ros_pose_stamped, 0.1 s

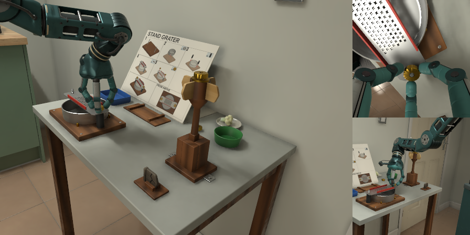R 482 143 92, 0 0 -100, 80 -59 0, 29, tips 0 -23 153, 20 12 153, -20 11 153. Base. Camera 455 -629 411, 31 85 -42, 95 -31 7
pose: {position: {x: 0.4822, y: 0.1426, z: 0.0919}, orientation: {x: -0.893, y: -0.451, z: 0.000, w: 0.002}}
gripper: {position: 0.0289}
thumb: {thumb_x: 0.0000, thumb_y: -0.0225, thumb_z: 0.1529}
index: {index_x: 0.0200, index_y: 0.0115, index_z: 0.1530}
middle: {middle_x: -0.0197, middle_y: 0.0113, middle_z: 0.1529}
base: {forward: 0.0000, left: 0.0000, turn_left: 0.000}

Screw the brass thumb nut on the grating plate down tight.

pose: {position: {x: 0.4827, y: 0.1427, z: 0.0917}, orientation: {x: -0.894, y: -0.449, z: 0.000, w: 0.001}}
gripper: {position: 0.0086}
thumb: {thumb_x: 0.0000, thumb_y: -0.0156, thumb_z: 0.1524}
index: {index_x: 0.0172, index_y: 0.0098, index_z: 0.1529}
middle: {middle_x: -0.0138, middle_y: 0.0079, middle_z: 0.1524}
base: {forward: 0.0002, left: 0.0000, turn_left: 0.000}
